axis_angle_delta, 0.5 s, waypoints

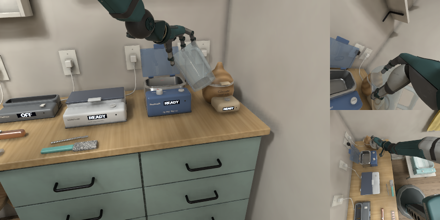R 631 523 1030, 34 40 -85, 71 48 51, 74, tips 15 0 126, 21 69 126, 3 108 125. Camera 455 -226 1198, 13 88 -46, 99 -17 -4

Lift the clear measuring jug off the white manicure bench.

position: -0.9 -5.4 -3.7; rotation: 0.49 0.68 -0.54 20.6; gripper: 5.9; thumb: -0.3 2.8 0.1; middle: 0.2 -3.6 0.0
